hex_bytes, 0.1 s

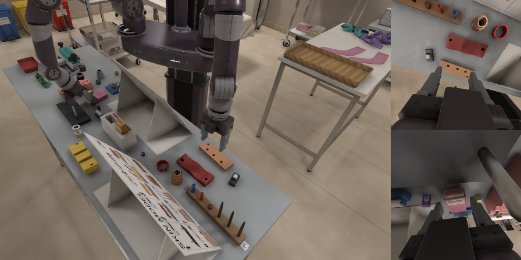R -468 692 917, 34 84 42, -78 0 63, 66. L 95 586 553, -1 100 0, -77 0 64, 66. Base. Camera 1611, 4 69 72, 100 -6 0

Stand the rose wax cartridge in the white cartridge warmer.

8218038318008008004B48008008008008008004C4800800800
